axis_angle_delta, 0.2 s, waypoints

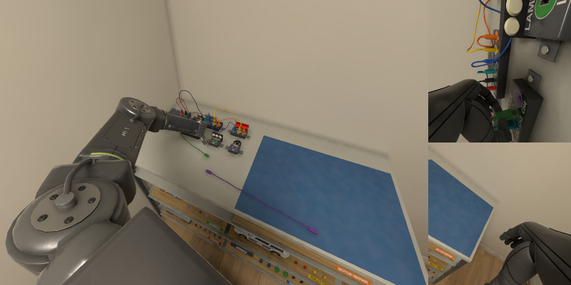R 344 -420 310, 0 0 -100, 100 1 0, 81, tips 13 -10 103, 18 89 104, 3 90 105, -11 90 102, -24 88 86. L 583 546 40, -7 70 -71, -99 -14 -3, 3, tips 15 -27 91, 15 -49 92, 6 -37 55, -8 -35 49, -18 -34 45. Base. Head 37 46. Camera 117 48 623, 56 42 -72, 60 -80 0

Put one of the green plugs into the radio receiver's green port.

right position: 0.1 0.0 0.0; rotation: -0.23 0.18 0.96 0.3; thumb: 0.0 0.0 0.0; index: 0.0 0.0 0.0; ring: 0.0 0.0 0.0
left position: 0.1 -0.3 -0.1; rotation: 0.19 0.98 -0.04 0.4; gripper: 0.0; thumb: 0.2 -0.4 -0.1; index: 0.1 0.5 -0.2; middle: 0.0 -0.1 -0.2; ring: 0.0 -0.1 -0.1; little: 0.0 0.0 -0.1
base: 0.0 0.0 0.0
